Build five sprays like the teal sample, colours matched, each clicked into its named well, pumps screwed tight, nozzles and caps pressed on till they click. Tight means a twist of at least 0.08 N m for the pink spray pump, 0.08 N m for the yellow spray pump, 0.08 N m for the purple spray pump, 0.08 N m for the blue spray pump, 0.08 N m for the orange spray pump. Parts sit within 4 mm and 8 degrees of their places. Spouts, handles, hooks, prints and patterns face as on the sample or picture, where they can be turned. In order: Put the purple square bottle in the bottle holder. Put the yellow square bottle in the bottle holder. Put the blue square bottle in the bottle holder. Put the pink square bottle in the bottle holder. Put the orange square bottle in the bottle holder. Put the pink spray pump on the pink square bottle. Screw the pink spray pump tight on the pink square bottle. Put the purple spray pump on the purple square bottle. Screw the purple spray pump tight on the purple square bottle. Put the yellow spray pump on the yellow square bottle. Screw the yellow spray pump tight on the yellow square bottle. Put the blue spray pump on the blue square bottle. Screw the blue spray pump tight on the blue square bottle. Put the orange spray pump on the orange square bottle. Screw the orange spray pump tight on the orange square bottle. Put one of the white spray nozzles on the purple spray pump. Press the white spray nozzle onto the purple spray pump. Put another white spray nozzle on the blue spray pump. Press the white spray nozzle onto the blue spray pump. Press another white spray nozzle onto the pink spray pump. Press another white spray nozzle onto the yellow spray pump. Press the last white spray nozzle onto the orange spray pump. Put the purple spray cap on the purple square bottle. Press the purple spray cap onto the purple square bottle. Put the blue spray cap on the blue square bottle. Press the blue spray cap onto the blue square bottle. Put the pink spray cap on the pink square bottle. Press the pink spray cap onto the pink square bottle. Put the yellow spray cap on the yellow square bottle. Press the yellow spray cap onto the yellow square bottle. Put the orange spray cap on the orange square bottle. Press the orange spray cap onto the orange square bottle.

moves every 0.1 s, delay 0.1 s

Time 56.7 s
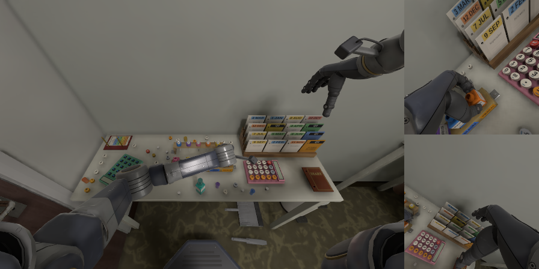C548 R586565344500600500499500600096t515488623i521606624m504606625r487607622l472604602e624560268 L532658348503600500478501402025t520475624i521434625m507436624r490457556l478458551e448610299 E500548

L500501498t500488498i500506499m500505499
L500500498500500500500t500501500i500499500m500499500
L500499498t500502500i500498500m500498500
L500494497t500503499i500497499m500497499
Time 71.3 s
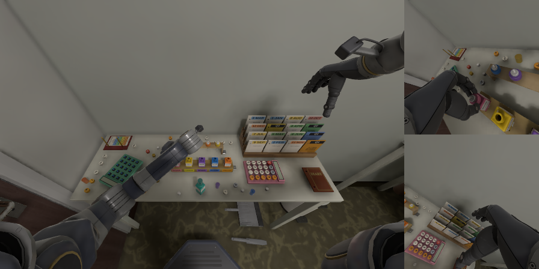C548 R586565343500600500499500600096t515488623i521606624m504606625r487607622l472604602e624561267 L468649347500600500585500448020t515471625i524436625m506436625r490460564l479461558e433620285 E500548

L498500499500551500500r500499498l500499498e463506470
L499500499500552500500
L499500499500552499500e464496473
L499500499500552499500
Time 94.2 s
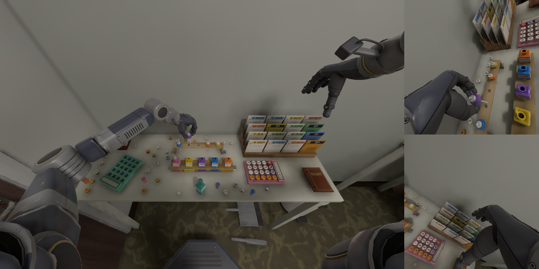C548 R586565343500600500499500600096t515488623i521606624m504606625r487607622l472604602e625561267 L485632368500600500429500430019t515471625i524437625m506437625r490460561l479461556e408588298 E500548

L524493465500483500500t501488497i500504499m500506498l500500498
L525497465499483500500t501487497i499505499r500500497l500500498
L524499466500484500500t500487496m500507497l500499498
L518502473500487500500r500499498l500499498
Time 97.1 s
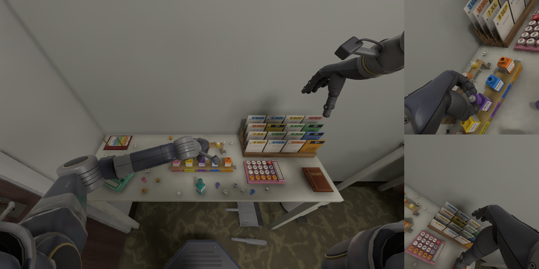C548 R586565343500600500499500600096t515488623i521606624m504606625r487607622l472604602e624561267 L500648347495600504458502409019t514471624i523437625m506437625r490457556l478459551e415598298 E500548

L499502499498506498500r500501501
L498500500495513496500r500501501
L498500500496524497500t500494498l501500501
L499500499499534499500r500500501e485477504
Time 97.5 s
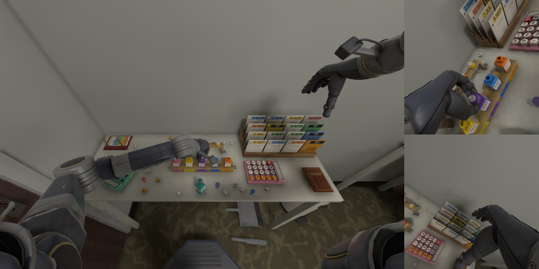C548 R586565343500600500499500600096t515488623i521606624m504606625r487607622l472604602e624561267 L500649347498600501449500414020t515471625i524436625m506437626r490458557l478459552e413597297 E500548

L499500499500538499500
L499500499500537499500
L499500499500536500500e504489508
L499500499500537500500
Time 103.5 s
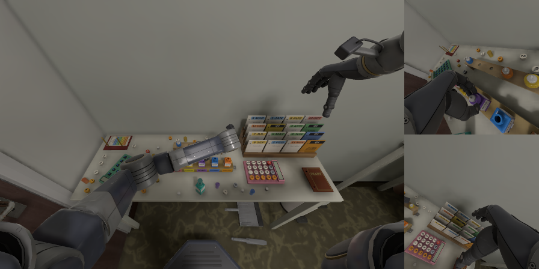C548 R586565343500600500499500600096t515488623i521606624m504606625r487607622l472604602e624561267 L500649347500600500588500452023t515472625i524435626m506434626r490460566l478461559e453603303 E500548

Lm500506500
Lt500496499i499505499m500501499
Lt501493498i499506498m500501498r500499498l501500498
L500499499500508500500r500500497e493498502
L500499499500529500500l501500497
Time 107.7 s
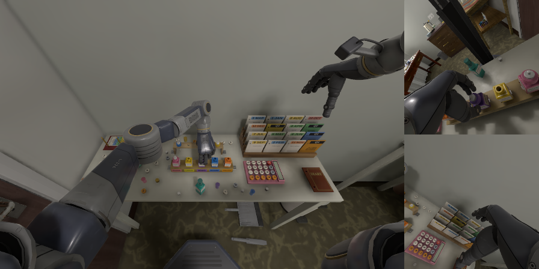C548 R586565343500600500499500600096t515488623i521606624m504606625r487607622l472604602e624561267 L500650347500600500483500599032t516476625i524429625m507430625r491460563l479460557e460580313 E500548

L498499498500484500500r499500502e479500503
L499500498500462500500l500501501
L498500498500450499500l500501502
L498498499500446499500l500501501e432514488
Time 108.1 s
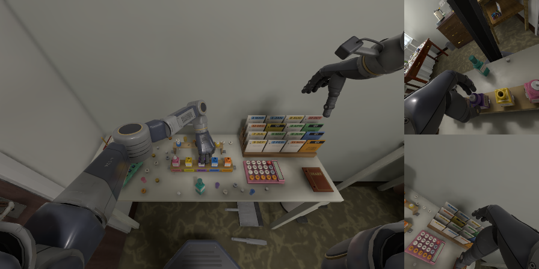C548 R586565343499600500499500600096t515488623i521606624m504606625r487607622l472604602e624560267 L500650347499600500458499591032t515477625i524430625m507430625r490460566l478460558e448581314 E500548

L498498499500446499500
L500499498500446499500e445510479
L501499498500449499500
L500498499501454499500
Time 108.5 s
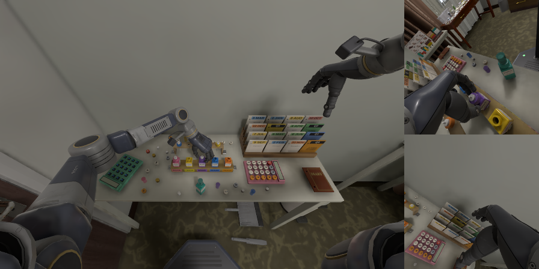C548 R586565343500600500499500600096t515488623i521606624m504606625r487607622l472604602e625560267 L500650347499600500405499532032t515477625i524430625m507430625r490460566l478461559e422587307 E500548

L499499499501458500500e475492490
L499499499500462500500
L499499499500466499500e490494496
L500499499500467499500
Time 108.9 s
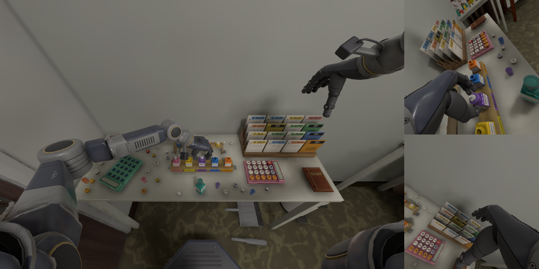C548 R586565343500600500499500600096t515488623i521606624m504606625r487607622l472604602e624561267 L500650347499600500403499475032t515477625i524430625m507430625r490460566l478461559e410584302 E500548

L500500498499467499500
L500500499500466500500
L499499500500465500500
L499499500500459500500
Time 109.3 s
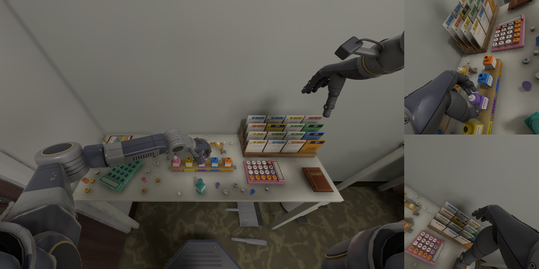C548 R586565343500600500499500600096t515488623i521606624m504606625r487607622l472604602e624561267 L500650347500600499431499427032t515477625i524430625m507430625r490460566l478461559e409587300 E500548

L499499500500451500500e532525505
L500499500501447501500
L500499500501446501500e550516511
L499500499500446501500
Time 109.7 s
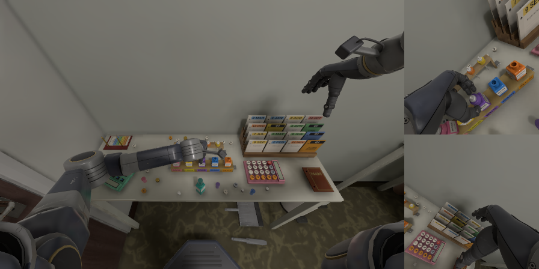C548 R586565343500600500499500600096t515488623i521606624m504606625r487607622l472604602e625560267 L500649347500600499494499400032t515477625i524430625m507430625r490460566l478461559e422597301 E500548

L499500499500446501500e554507508
L499500499500446501500
L499499499500448500500
L499500497500465500500
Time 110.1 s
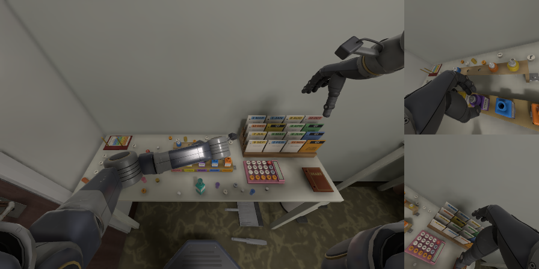C548 R586565343500600500499500600096t515488623i521606624m504606625r487607622l472604602e624560267 L500649347500600500569500427032t515477625i524430625m507430625r490460566l478461559e444601304 E500548

L499500497500486501500
hold
hold
Lt500497500i500502500m500503500
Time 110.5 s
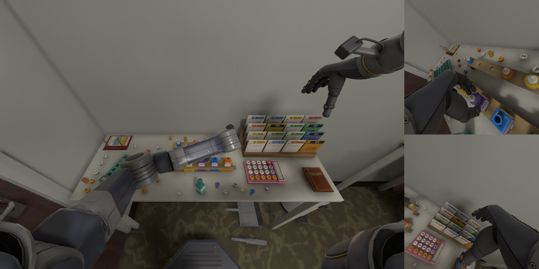C548 R586565343500600500499500600096t515488623i521606624m504606625r487607622l472604602e624560267 L500649347500600500588500453032t515477625i524430625m507430625r490460566l478461559e452602304 E500548

Lt500494500i500505500m500505500
Lm500505500
Lt500495500i500505500m500505500
Lt500500499i500505500m500505500
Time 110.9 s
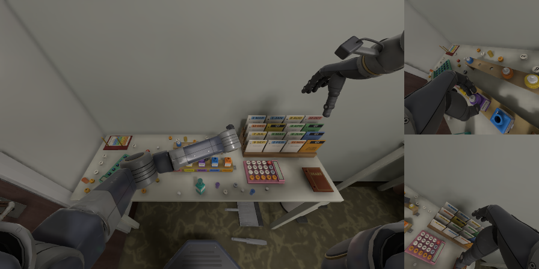C548 R586565343500600500499500600096t515488623i521606624m504606625r487607622l472604602e624560267 L500649347500600500588500453024t515472625i524434625m507434625r490460566l478461559e452602304 E500548

Lt500501500i500505500m500501500
Lt500497499i500501500m500501499
Lt500493499m500502499r500499498l501500499
L500500499500502500500r500500497l501500498
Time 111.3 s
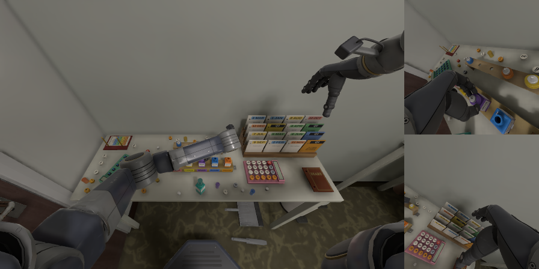C548 R586565343500600500499500600096t515488623i521606624m504606625r487607622l472604602e624560267 L500649347500600500588500453022t515473625i524437626m507436626r490460566l478461559e453602304 E500548

L499500499500518499500i499501499l501500497e483497502
L498499500500539499500i499502499r500500497
L498499500500551500500l500499498
L499500499500553500500t501495499r500499498e450495496
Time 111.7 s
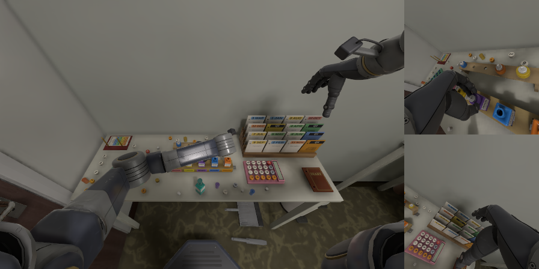C548 R586566343500600500499500600096t515488623i521606624m504606625r487607622l472604602e624561267 L500650347500600500570500429020t515471624i523436625m507436626r490460563l479461557e444602304 E500548

L499500499500553500500
L499500500500553500500e450486492
L499500499500553500500
L499500499500553499500e460475494
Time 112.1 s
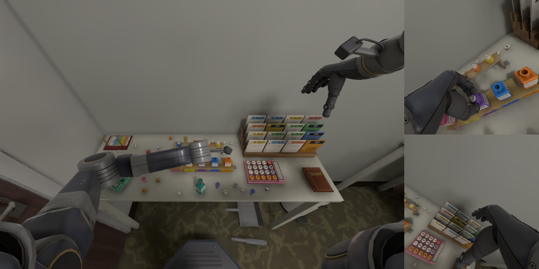C548 R586565343500600500499500600096t515488623i521606624m504606625r487607622l472604602e624561267 L500650347499600500497500400020t516471625i523436625m507436626r490459561l478460555e423598301 E500548

L499500499499547499500
L499499499499540499500
L500500499500536499500
L500500499500534499500e497478507
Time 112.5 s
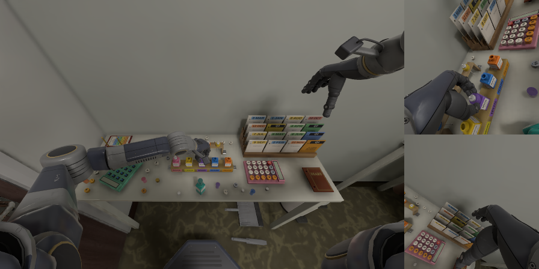C548 R586565343500600500499500600096t515488623i521606624m504606625r487607622l472604602e625561267 L500650347499600499432499426020t516471624i523435625m507435626r490459561l478460555e410587300 E500548

L499499500500532500500t499496499m500503499r500499499
L499499501500531500500
L499499500500533500500
L500499500500537499500
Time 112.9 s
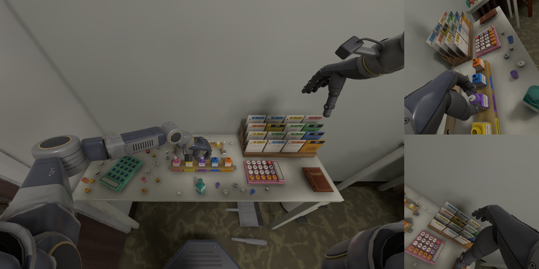C548 R586565343500600500499500600096t515488623i521606624m504606625r487607622l472604602e624560267 L500650347499600500406499467021t516471625i523436625m507436626r490459561l478460555e410582302 E500548

L500499500500541499500e528521506
L499499499500546500500
L499500498500551500500
L500500499500553500500
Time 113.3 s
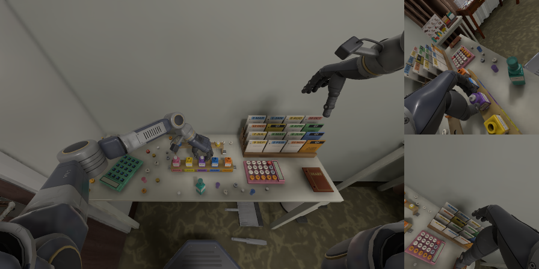C548 R586565343500600500499500600096t515488623i521606624m504606625r487607622l472604602e625561267 L500650347500600500404500527021t516471624i523435625m507436626r490458561l478460555e421589305 E500548

L500499498500554500500
L499499498500554500500e572480515
L499500498500552501500
L499498498500535501500
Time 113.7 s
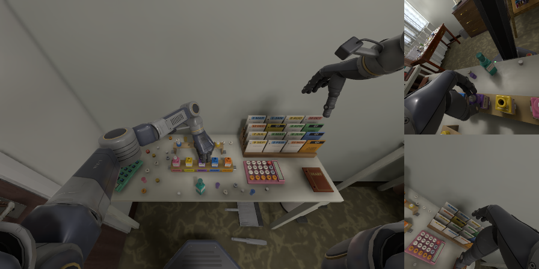C548 R586565343500600500499500600096t515488623i521606624m504606625r487607622l472604602e624561267 L500650347501600500453500588021t516471624i523435625m507436625r490458561l478460555e447583313 E500548

L498498498500514501500
L498499498
Lt498495499
hold
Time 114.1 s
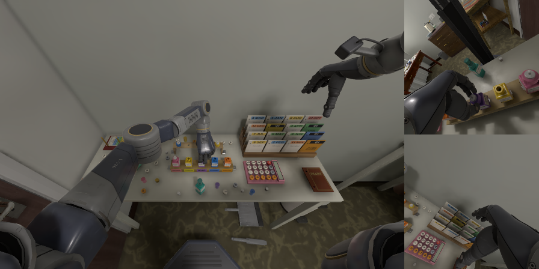C548 R586565343500600500499500600096t515488623i521606624m504606625r487607622l472604602e624560267 L500650347500600500483500599020t515471624i523435625m507437625r490458561l478460555e459580313 E500548

hold
hold
L498499497
hold
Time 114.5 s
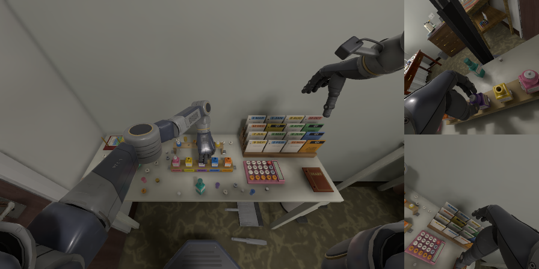C548 R586565343500600500499500600096t515488623i521606624m504606625r487607622l472604602e624560267 L500650347500600500483500599020t514471624i523435625m507437625r490458561l478460555e460580313 E500548

hold
Lt501496499i500502500
Lt500498500i500501500m500501500
Lt500501500i500499500m500499500
Lt500502500i500498500m500498500
Lt500503500i500496500m500496500
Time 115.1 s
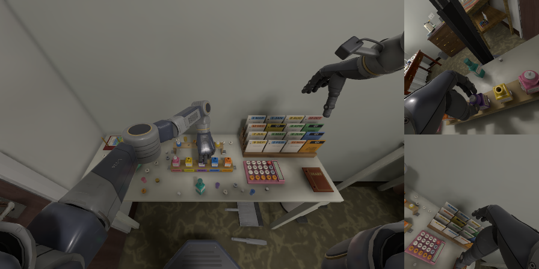C548 R586565343500600500499500600096t515488623i521606624m504606625r487607622l472604602e624560267 L500650347500600500483500599022t514473625i524436625m507437625r490458561l478460555e459580313 E500548

Lt500504500i500495500m500495500
Lm500495500r500500502l500500501
Lt501502500r500501503l500501503
Lr500502503
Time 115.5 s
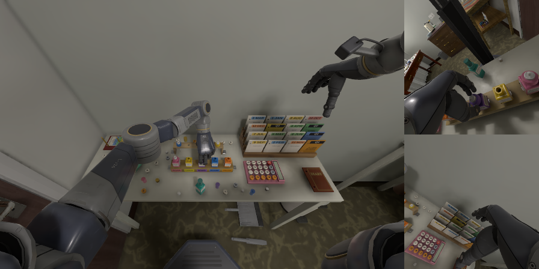C548 R586565343500600500499500600096t515488623i521606624m504606625r487607622l472604602e624560267 L500650347500600500483500599029t514476625i524431625m507432625r490458561l478460555e459580313 E500548

Lr500501503l501501503
L499499498500499500500
L499499499500483500500r500500502
L498499499501463500500
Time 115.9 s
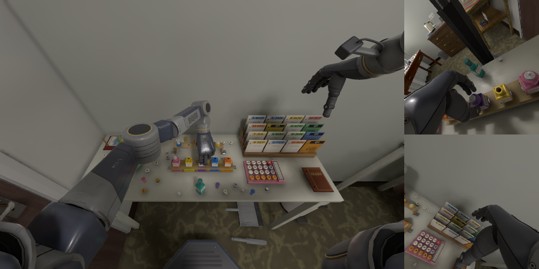C548 R586565343500600500499500600096t515488623i521606624m504606625r487607622l472604602e624560267 L500650347500600500483500598032t515477625i524430625m507430625r490460564l479461559e459580313 E500548

L497499498501453499500e434514495
L498499498500450499500
L499499498500449499500e443514483
L500499499500449499500
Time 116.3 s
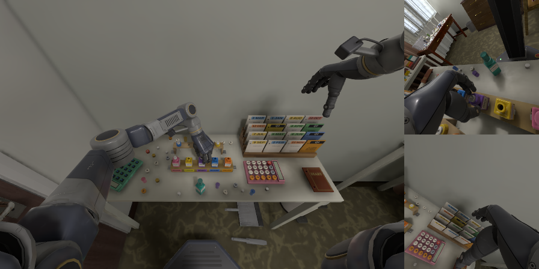C548 R586565343500600500499500600096t515488623i521606624m504606625r487607622l472604602e624560267 L500650347499600501434499575032t515477625i524430625m507430625r490460566l479461559e434586311 E500548

L500499498500451499500e456509479
L500499498500453499500
L499499499500456500500e472496487
L499500499500460500500e481496491
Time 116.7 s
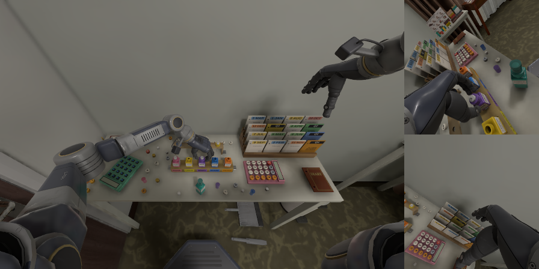C548 R586565343500600500499500600096t515488623i521606624m504606625r487607622l472604602e624561267 L500650347499600500400499501032t515477625i524430625m507430625r490460566l479461559e415590302 E500548

L500500498500462499500e490513487
L501499498500462499500e500534480
L500499499500462500500e509538481
L499500500500459500500
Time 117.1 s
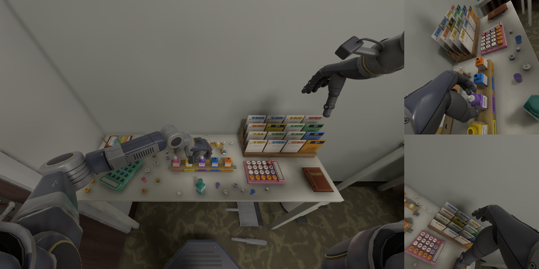C548 R586565343500600500499500600096t515488623i521606624m504606625r487607622l472604602e624561267 L501650346500600500416500445032t515477625i524430625m507430625r490460566l479461559e410595295 E500548

L499500500500454501500
L499500500500451501500
L499500500500449501500e538517506
L498500500500449501500
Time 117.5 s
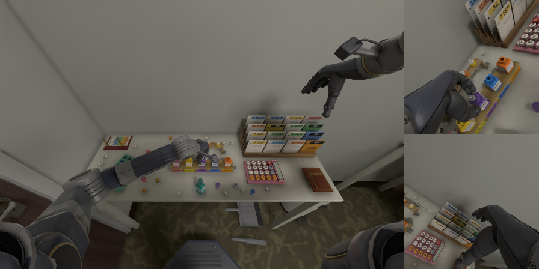C548 R586565343500600500499500600096t515488623i521606624m504606625r487607622l472604602e625561267 L501650347501600499468500405032t515477625i524430625m507430625r490460566l479461559e419608292 E500548

L498500499500449501500e547505513
L498501498500449501500e548496516
L499500499500449501500
L499500498500457501500
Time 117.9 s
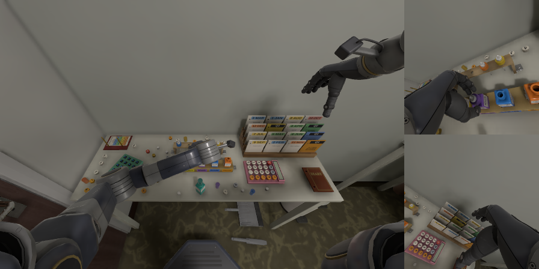C548 R586565343500600500499500600096t515488623i521606624m504606625r487607622l472604602e624561267 L500650347501600500543500410032t515477625i524430625m507430625r490460566l479461559e437610297 E500548

L499500497499477501500
hold
hold
L499500499500500500500
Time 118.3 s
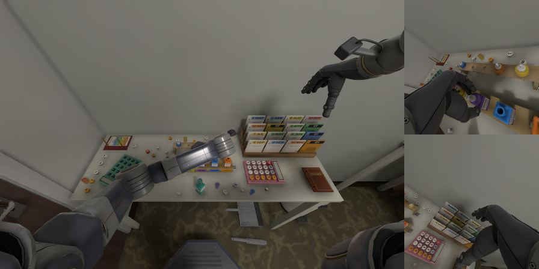C548 R586566343500600500499500600096t515488623i521606624m504606625r487607622l472604602e624561267 L500650347500600500575500434032t515477625i524430625m507430625r490460566l479461559e448609298 E500548

hold
hold
hold
hold
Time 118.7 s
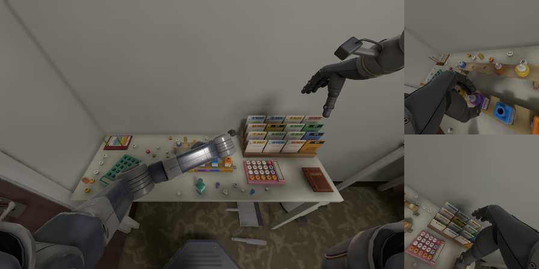C548 R586565343500600500499500600096t515488623i521606624m504606625r487607622l472604602e624561267 L500650347500600500575500434032t515477625i524430625m507430625r490460566l479461559e449609299 E500548

L498500500
Le499497504
L499500500
hold
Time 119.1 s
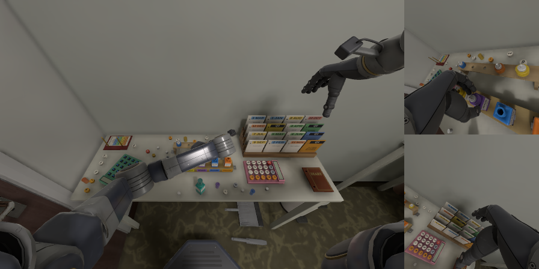C548 R586565343500600500499500600096t515488623i521606624m504606625r487607622l472604602e624560267 L500650347500600500575500434032t515477625i524430625m507430625r490460566l479461559e449609299 E500548

hold
Lt500496500i500502500m500503500
Lt500493500i500505500m500505500
L499499499m500505500
Lt500494500i500505500m500505500
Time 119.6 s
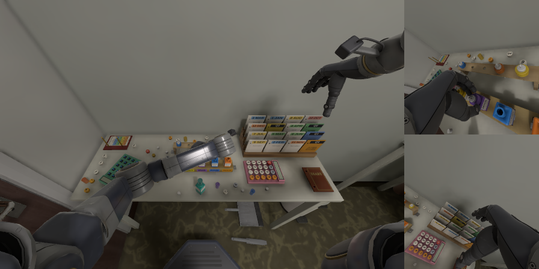C548 R586565343500600500499500600096t515488623i521606624m504606625r487607622l472604602e624560267 L500650347500600500575500434027t515474625i524432625m507432625r490460566l479461559e448608299 E500548

Lt500500499i500505500m500505500
Li500505500m500506500
Lt501494498i500501499m500502499
Lt501486497i499503499m499503498r500499498l500500499
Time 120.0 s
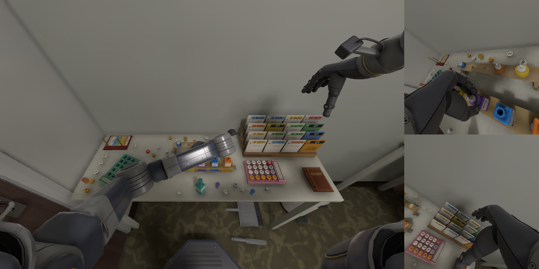C548 R586565343500600500499500600096t515488623i521606624m504606625r487607622l472604602e624560267 L500650347500600500575500434022t515473625i524437626m507437626r490460566l479461559e448608299 E500548

Lt502479495i499505498m499505497r500500497l500500497
Lt502479495i499507498m499507497l501500497
L498499499500501500500t502481495r500500497
L498499500500518500500t502483495m500508497r500500497l501499498
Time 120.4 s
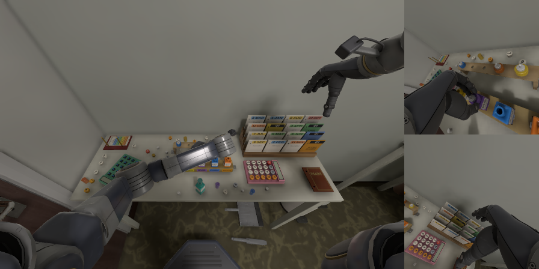C548 R586565343500600500499500600096t515488623i521606624m504606625r487607622l472604602e624560267 L500650347500600500575500434018t515470625i524436625m506436626r490460563l479461557e448608300 E500548

L498499500500540500500i499508497l500500498
L498499500501551500500r500500497l500500498e451501491
L498499500501554500500l500500498
L499499500500554500500e450492489
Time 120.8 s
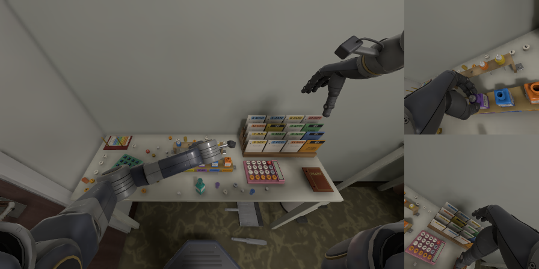C548 R586565343500600500499500600096t515488623i521606624m504606625r487607622l472604602e624561267 L500650347500600500525500403018t516470625i524437625m506437625r490460560l479461554e435610297 E500548

L499499500500554499500t499482494i498507498r500499498l500499498
L499499500500552499500e459481495
L499499499500550499500
L499499499500546499500r499499498l500499499
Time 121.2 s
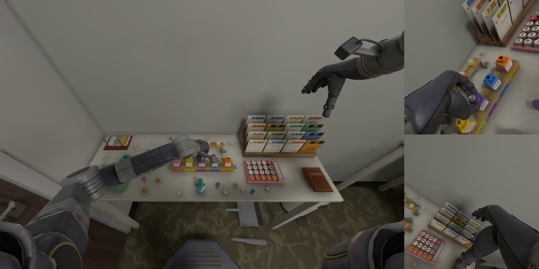C548 R586565343500600500499500600096t515488623i521606624m504606625r487607622l472604602e624561267 L500650347499600499449499414018t516470625i524437625m506437625r490459558l479460552e416605293 E500548

L499499500500542499500
L499499500500539499500
L499499500500539499500t499483495r500498499l500499499
L499499500500540499500
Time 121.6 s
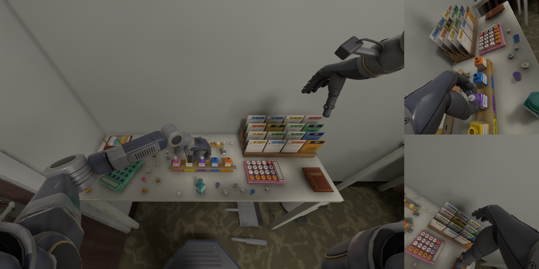C548 R586565343500600500499500600096t515488623i521606624m504606625r487607622l472604602e624561267 L500650347499600499411499454018t516469624i523437625m506437625r490459556l478459552e410595296 E500548

L500499500500541499500
L500499500500546499500e530492520
L500499499500552499500
L500499499500554499500t496484495
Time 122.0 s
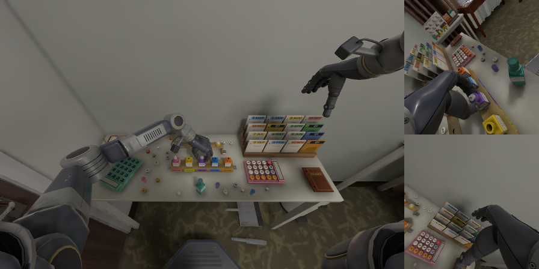C548 R586565343500600500499500600096t515488623i521606624m504606625r487607622l472604602e625561267 L500651347499600500403499525018t517469625i523436625m506437625r490457556l478458551e419593303 E500548

L500498498500550500500
L500498497500532500500
Lt494484495i499511497m501505498
hold
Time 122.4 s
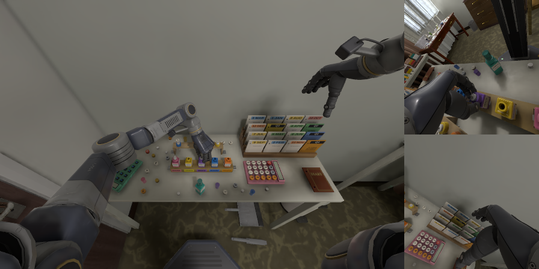C548 R586566343500600500499500600096t515488623i521606624m504606625r487607622l472604602e624560266 L500650347500600500432500573017t516469625i523435626m506440624r490457556l478458551e437587310 E500548

L497498496500501500500
hold
hold
L499499498500500500500
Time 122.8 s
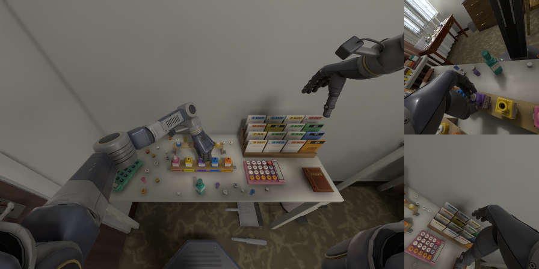C548 R586565343500600500499500600096t515488623i521606624m504606625r487607622l472604602e624560266 L501650347501600500433500575017t516469625i523435626m506440625r490457556l478458551e439587310 E500548

Lt496483494m500502498
hold
Lt502485496i499511497m500502499
Lt506486496i499512496m500503499
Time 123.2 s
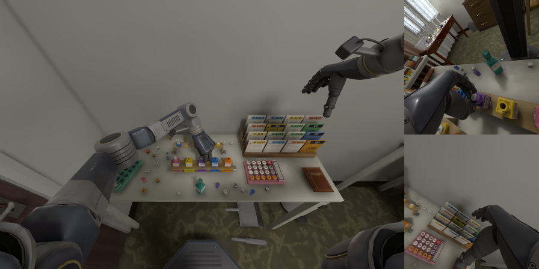C548 R586565343500600500499500600096t515488623i521606624m504606625r487607622l472604602e624560266 L501650347501600500433501575013t508466623i523435625m506441624r490457556l478458551e439587311 E500548

L499499498
Lt507486496
L498499498
hold
Lt505489497i498509498m500501500
Lt502496499i499503499m500501500
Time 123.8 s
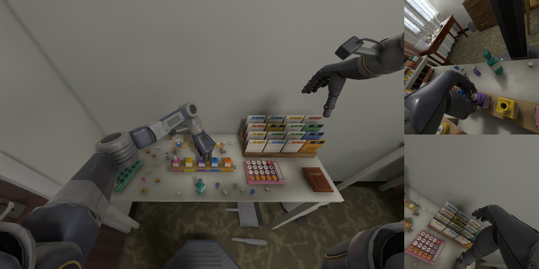C548 R586565343500600500499500600096t515488623i521606624m504606625r487607622l472604602e624560266 L501650348501600500434501575013t510467624i524436626m506442624r490457556l478458551e440587311 E500548

Lt500501500i500499500m500499500
Lt500502500i500498500m500498500
Lt500503500i500497500m500496500
Lt501504500i500496500m500495500
Lt504510500i500493500m500489501r500502504l501502503
Lt505508500i500496500r500501504l501503504
